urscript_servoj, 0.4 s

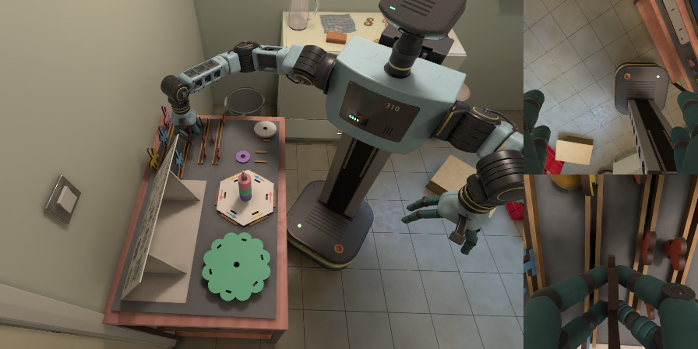R joints -31 68 40 97 -109 98 47, 341 -566 87, 0 -1 -100, -58 81 -1, 0, tips 18 -7 130, 19 8 131, -19 8 131, -19 -8 131. L joints 112 68 -80 122 -66 111 -31, 356 252 307, 0 0 -100, 0 -100 0, 112, tips 19 66 131, 19 -66 131, -19 -66 131, -19 66 131. Torso joints 731. Base. Camera 790 59 936, -45 -30 -84, -55 83 0
servoj([-0.5387, 1.1792, 0.6912, 1.6878, -1.8988, 1.7152, 0.8143]) # right
rq_move(255) # right
set_thumb([0.018, -0.007, 0.130]) # right
set_index([0.019, 0.008, 0.131]) # right
set_middle([-0.019, 0.008, 0.131]) # right
set_ring([-0.019, -0.008, 0.131]) # right
servoj([1.9466, 1.1905, -1.3954, 2.1309, -1.1534, 1.9290, -0.5415]) # left
rq_move(0) # left
set_thumb([0.019, 0.066, 0.131]) # left
set_index([0.019, -0.066, 0.131]) # left
set_middle([-0.019, -0.066, 0.131]) # left
set_ring([-0.019, 0.066, 0.131]) # left
set_torso([0.731])
set_base([0.000, 0.000, 0.0000])

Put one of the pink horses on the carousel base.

servoj([-0.4862, 1.2780, 0.6939, 1.9638, -1.7634, 1.8769, 1.1661]) # right
set_thumb([0.018, 0.015, 0.116]) # right
set_index([0.019, -0.025, 0.106]) # right
set_middle([-0.019, -0.026, 0.105]) # right
set_ring([-0.019, 0.026, 0.105]) # right
servoj([1.9470, 1.1900, -1.3951, 2.1294, -1.1531, 1.9297, -0.5420]) # left
